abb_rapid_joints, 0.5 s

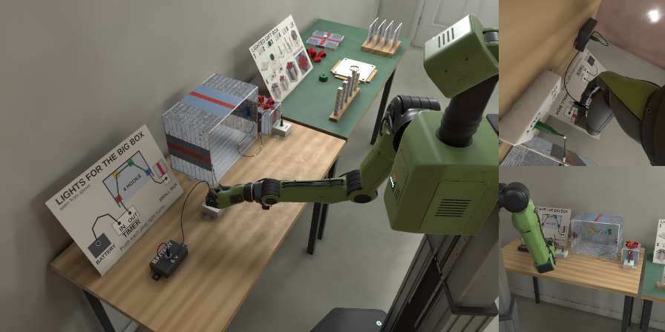R joints 4 14 80 -4 -69, 611 -314 96, 74 -64 -21, 66 75 0, 0, tips 18 36 106, 21 55 108, 6 45 62, -10 44 56. Torso joints 794. Base. Camera 421 655 1133, 4 -73 -68, -100 -5 -1
MoveAbsJ [4.1,13.8,79.7,-4.0,-68.6], vmax, fine, tool0;
g_MoveTo 0.0;
Set_thumb [18.1,35.6,106.1];
Set_index [20.7,55.5,108.3];
Set_middle [6.4,45.3,61.9];
Set_ring [-10.1,43.9,55.6];
Set_torso [794.0];
Set_base [0.0,0.0,0.0];

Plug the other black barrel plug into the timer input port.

MoveAbsJ [5.5,13.1,71.8,5.5,-67.5], vmax, fine, tool0;
Set_thumb [19.1,44.0,101.8];
Set_index [20.9,45.8,101.9];
Set_middle [6.3,45.3,61.8];
Set_ring [-10.1,43.6,54.9];
